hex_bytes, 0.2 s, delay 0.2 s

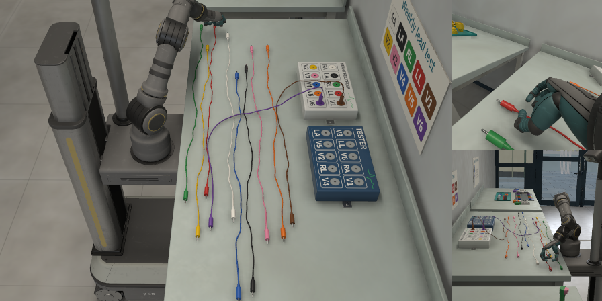R -52 1040 1688, 0 86 50, 100 0 1, 10, tips 14 23 91, 14 55 91, 5 37 62. Base. Camera 1917, -1 72 69, 100 1 0

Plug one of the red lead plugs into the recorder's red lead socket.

84F8058BF7F17FE817EA18008008008017EB7F8800800800800800800
